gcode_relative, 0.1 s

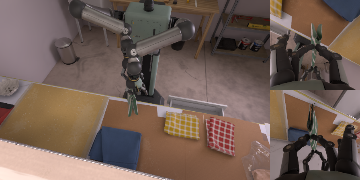R 452 -35 1135, 30 15 -94, -45 89 0, 1, tips 0 -23 144, 23 88 141, 0 -5 144, -23 77 146. L 568 11 1137, -4 -2 -100, 45 -89 0, 0, tips 0 9 143, 23 -78 145, 0 -9 143, -23 -78 145. Base. Camera 1174 148 1979, -59 -13 -79, -21 98 1

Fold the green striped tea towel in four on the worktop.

T1 G91 G1 X-3.2 Y-1.9 Z0.7 A-0.1 B0.4 C2.7 S0.0
T2 G91 G1 X-4.1 Y2.5 Z-0.3 A-0.2 B0.5 C2.7 S0.0
